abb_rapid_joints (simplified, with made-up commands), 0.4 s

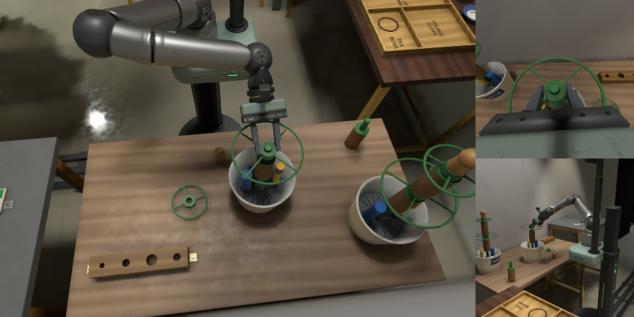R joints 41 67 93 133 56 -78 99, 534 171 317, 79 7 -61, 9 -100 -1, 42. Torso joints 595. Camera 891 48 980, -45 6 -89, 10 99 1
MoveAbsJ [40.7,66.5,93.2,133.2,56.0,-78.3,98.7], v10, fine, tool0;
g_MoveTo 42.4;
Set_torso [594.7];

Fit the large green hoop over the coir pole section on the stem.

MoveAbsJ [39.7,67.9,89.7,133.9,52.5,-78.2,100.8], v60, fine, tool0;
g_MoveTo 32.4;
